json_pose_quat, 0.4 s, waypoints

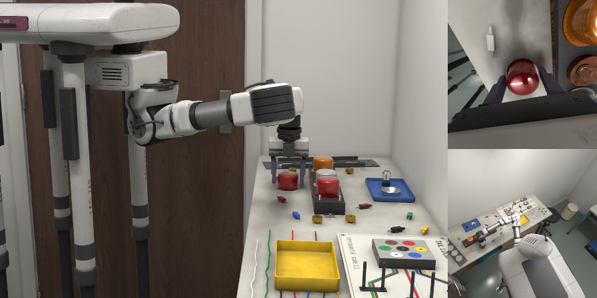R 537 255 884, 0 -1 -100, 97 23 0, 67. Base. Camera 906 -1405 1389, -31 92 -24, 95 32 0
{"arm": {"position": [0.537, 0.255, 0.884], "rotation": [0.002, 0.620, 0.784, -0.002], "gripper": 0.067}, "base": [0.000, 0.000, 0.000]}

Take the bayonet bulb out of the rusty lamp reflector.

{"arm": {"position": [0.537, 0.255, 0.893], "rotation": [0.005, 0.620, 0.784, -0.005], "gripper": 0.072}}
